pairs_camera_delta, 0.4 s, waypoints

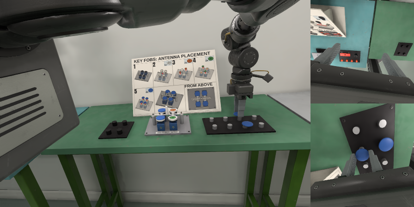R 330 31 652, 12 92 36, -13 38 -92, 34. L -550 -231 782, 12 93 36, 95 -1 -30, 110. Base. Camera 348, -12 -92 -36

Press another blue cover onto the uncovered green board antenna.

R: position x=-146 y=-12 z=-13 rotation rx=+0.0 ry=-0.1 rz=+0.0 grip=-10 | L: position x=+0 y=+0 z=+0 rotation rx=+0.1 ry=+0.0 rz=+0.0 | base forward=+0 left=+0 turn_left=+0.0
